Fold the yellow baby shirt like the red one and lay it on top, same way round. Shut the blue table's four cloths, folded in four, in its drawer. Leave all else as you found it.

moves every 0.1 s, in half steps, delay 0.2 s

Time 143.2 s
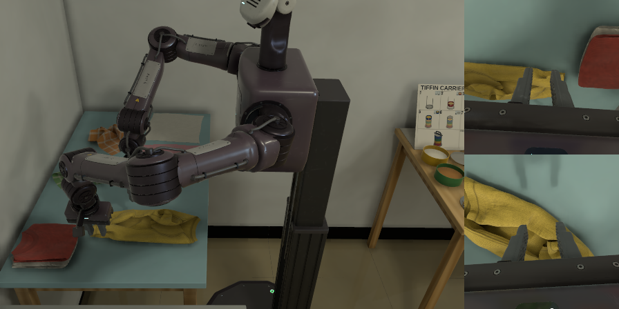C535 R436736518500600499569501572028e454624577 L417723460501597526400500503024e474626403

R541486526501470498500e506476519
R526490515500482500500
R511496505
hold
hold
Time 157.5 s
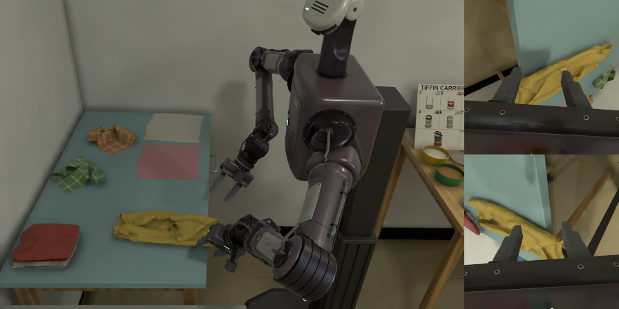C535 R500744528438572467576565498054e537659619 L495743465440572536424435503055e543653374

R509522484499500533500e518582456 L525528513501500534500e509584536
R507522486499502533500e525576457 L524528514501498534500e516584540
R507522486502502533500e532570457 L524526514502498533500e517578543
R505516479501500527500e533560459 L517518521501500527500e516566540
R500510468500500522500e531550463 L504508529501500523500e518556537
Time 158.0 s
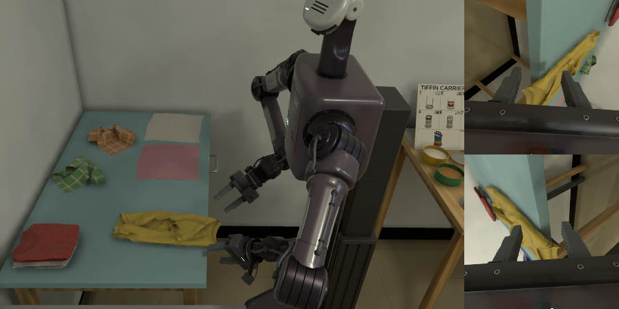C535 R502751524419550468553585499054e542681608 L502751469422550537447415502055e546675383

R497506466501500520500e529544464 L496506534501500520500e522548535
R498504467500500517500e529538464 L496506534500500517500e525544534
R500502478499500512500e520524478 L500504522499500512500e517528524
hold
hold
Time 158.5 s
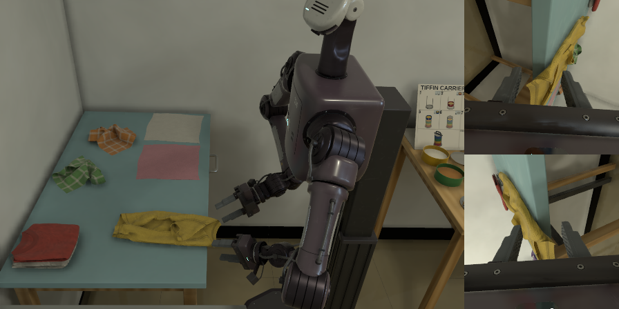C535 R502753516412535468538593499054e550691599 L502753477414536537462407501055e552687392

R500500500500500500500 L500498500
hold
R496502488e505506493 L498502511
R491504474e515514486 L493504524
R487506469e518516481 L490504532502498501500
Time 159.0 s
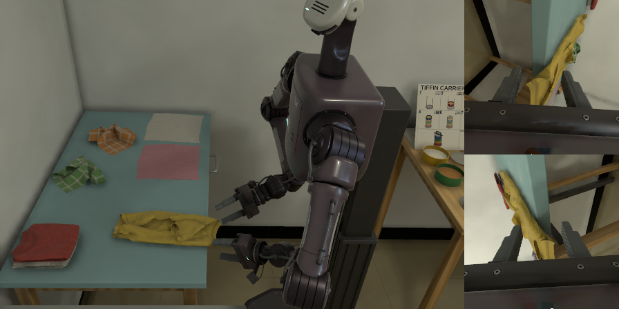C535 R501753515412535468537593499054e550692598 L501753478414535537462407501055e551687393

R487506467e518516478 L491506535
R479504474e507512483 L484504527
R471500485 L471500517
R476498493 L477498509
hold
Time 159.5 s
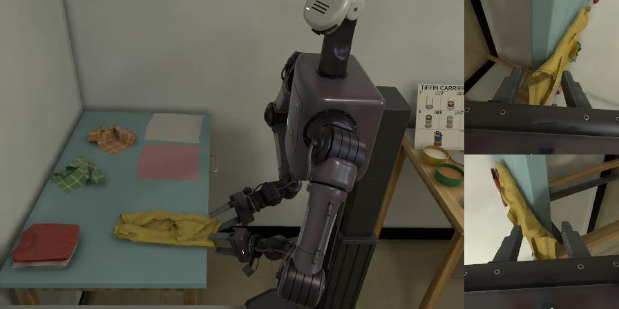C535 R495755508412535468537593499054e553696594 L496755485414535536463407500055e549691398

L502498501
R504498501500500500487 L503498499500500500486
hold
hold
hold
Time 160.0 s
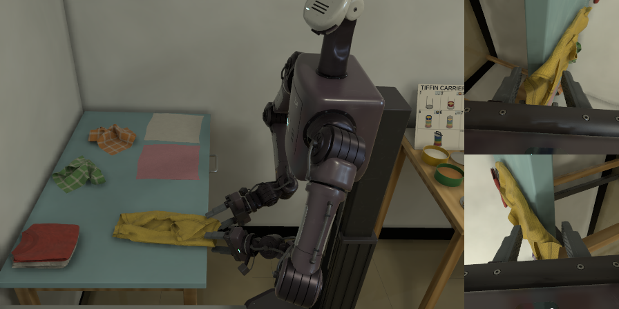C535 R494755507412535468538593499043e552696594 L495754485414535536463407500055e549691398

hold
R502498501
R502498501500500500490 L502498501500500500486
R502498501500500500490
R500498500500500500495
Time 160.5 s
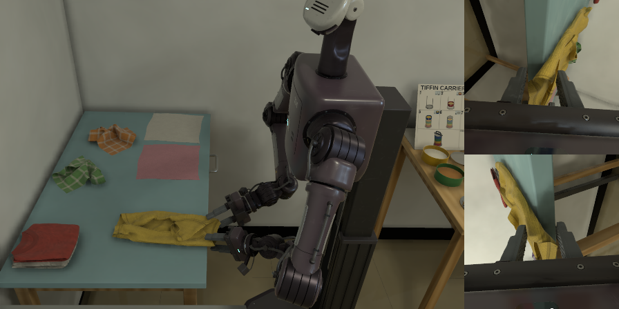C535 R494755507412535468538593499031e552696594 L495754485414535536463407500028e549691398

L503498499
R503498499
R503498499
hold
hold
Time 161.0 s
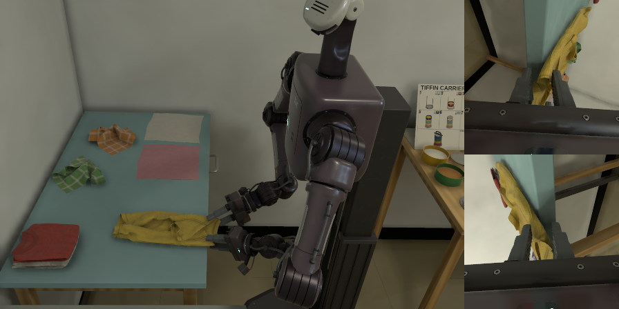C535 R494754507412535468538593499026e552695594 L495754485414535536463407500027e549691398

R502498501500500500490 L502498501500500500490
R502498501502500501490 L500498500500500500490
R502498501502500501497 L500498500500500500490
L502498501500500500490
L502498501500500500495
hold
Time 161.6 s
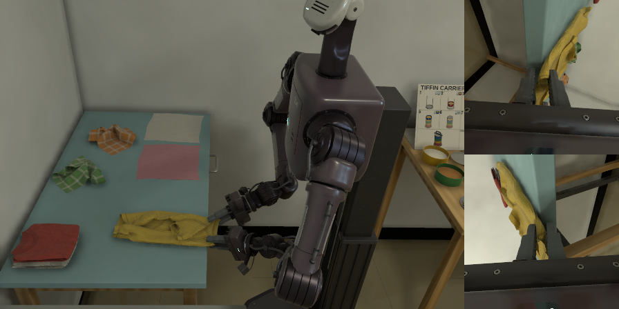C535 R494754507412535468537593500013e552695594 L495754485414535536462407500017e549691398

hold
hold
R501500498500500500493 L503500499499500502494
R501498498500500500493 L503498499499500502494
R500498500500500500493 L503500499
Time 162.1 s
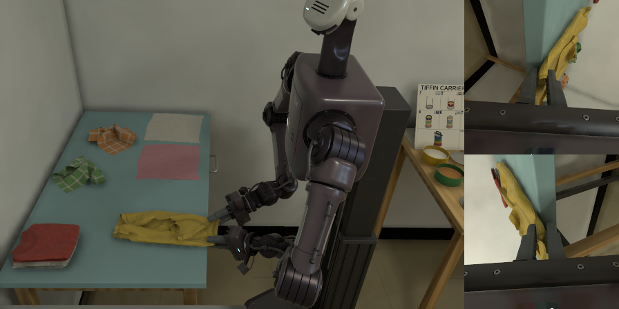C535 R494754507412535468537593500013e552695594 L494754485414535536463407500007e549691398

R502498501
R502498501500500500495
L503502499501500498490
hold
hold
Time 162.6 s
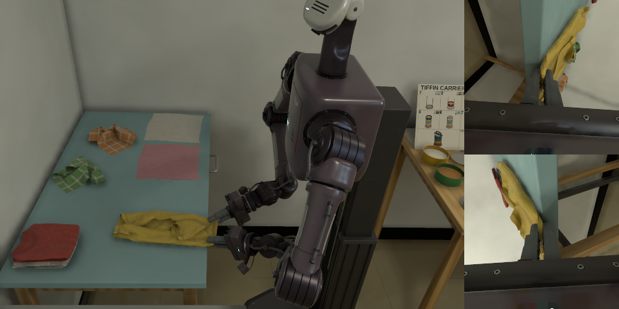C535 R493754507412535468537593499005e552695594 L494753485413534536463407500004e549691398

R503502499500500500490
hold
hold
hold
hold
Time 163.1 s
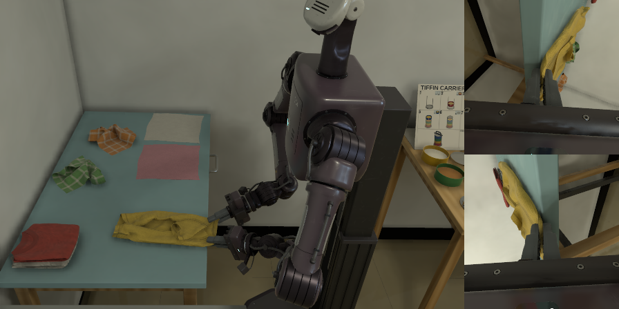C535 R493753507411534468536593499004e552696594 L494753485413534536463407500004e549691398

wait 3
R497484501500500493500 L497482501499502494500
R490464500500500490500 L490462500498502489500
R484452501500500490500 L483452500500500490500
R484452501498500492500 L483452500500500493500
R484452501500500493500 L487452501498500492500
R483452500501500491500 L484452501500500490500e482472480
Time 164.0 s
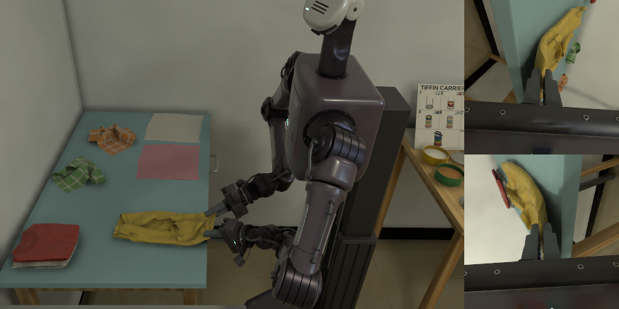C535 R490745507414541468544590499004e550692599 L491744485416541537457410501004e546685393

R478460500500500490500 L477460501501500488500
R473466501499500487500 L473468501501500488500
R470468501497500486500e472474520 L470470501499500487500
R472468502499500487500 L470468501500500486500
R473468501500498486500 L473468501500500486500
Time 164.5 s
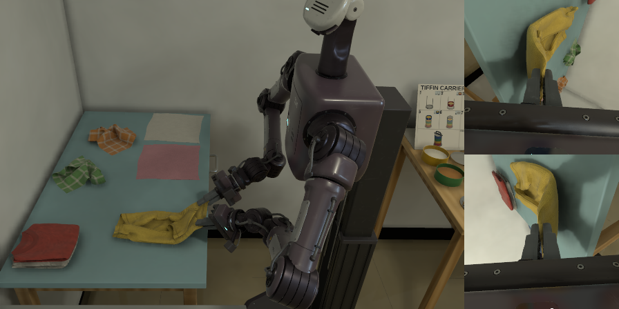C535 R483734508419550468553585498004e545686604 L484734486421550536447415501004e542678387

R474468499500498486500 L473468501499500487500
R471468500499500487500 L472466502499500487500
R471470500497500486500 L472470502500502486500
R471478500500500483500 L472478502500502483500
R470486501501500481500 L470488501499500480500
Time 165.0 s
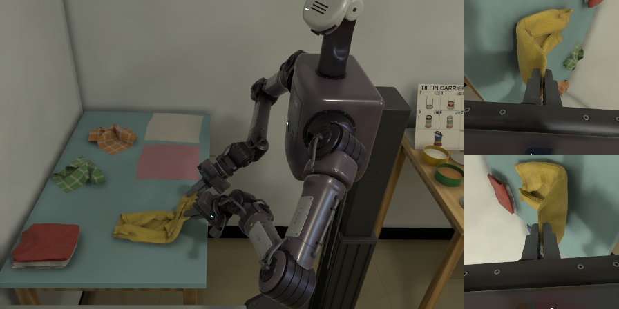C535 R473725507427561468565576498004e540679609 L474725486429561536435424502004e538669383

R470490501499498480500 L468492500499500480500
R470494501499498480500 L470492501499502480500e467492516
R470494501500500478500 L471492500500500478500e461494522
R467492502500500476500 L468492500500500476500
R466492503500500476500 L467492499498500474500
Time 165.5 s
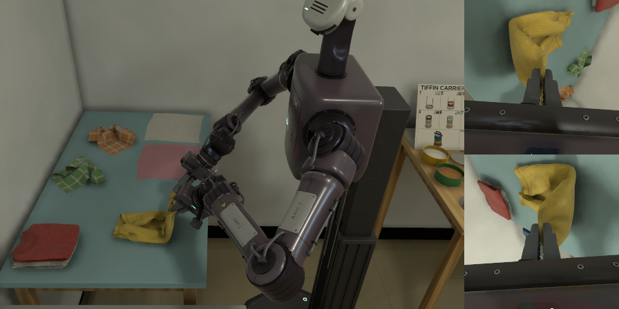C535 R464722508438571467576565498004e537680606 L466722486440571536424435501004e531666385

R466492503500500476500 L464490499497500476500
R474492502501500481500 L473492501498500482500
R490494500502498489500 L490496500500500490500
L503498499
R507498500500500500500
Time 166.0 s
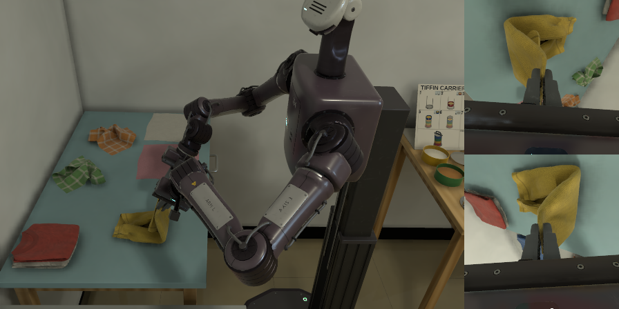C535 R456720508452581467587550498004e527684595 L457720486454581536413450502004e521665393

hold
hold
R500500500
hold
R501498498 L502500501
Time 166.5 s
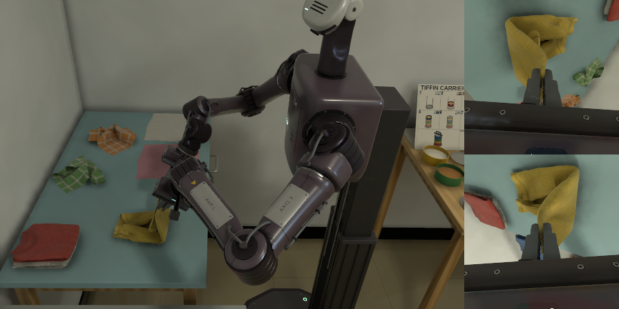C535 R456720508452581467587550498004e527684595 L457720486454581536413450502004e521665392

L502500501
L502500501
hold
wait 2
R488506499500500493500 L490504500500500493500
R476510500499500484500 L476510500499500484500
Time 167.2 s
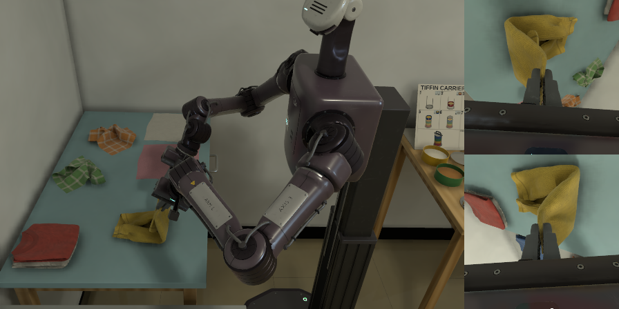C535 R456720508452581467587550498004e526684594 L457720487454581536413450502004e521666393

R467512502499500480500 L466512501498500482500
R467512502501500481500 L467512502499500480500
R473510501500500483500e457476478 L473512501501500481500
R474510502500500483500e455466484 L473510501500500483500
R473510503500500483500e455462481 L473510501499500484500
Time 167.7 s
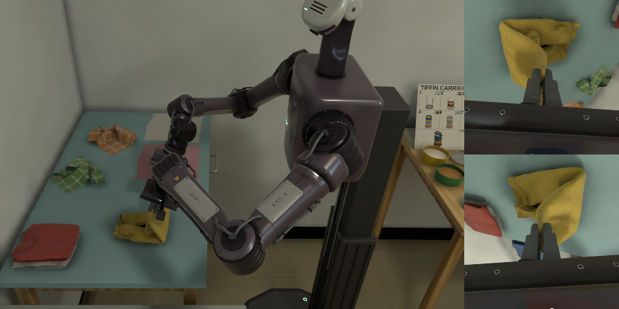C535 R449724508465587467593537497004e517681587 L449724487467587535407464502004e513665401

R473510501500500483500e454460478 L473508501500500483500
R470510501501500481500e455460474 L473510501498500482500
R471510500500500483500e457462471 L470510501500500483500
R477514501499500484500e467466475 L476516500500500486500
R483520500499500487500e472472474 L483522500499500487500
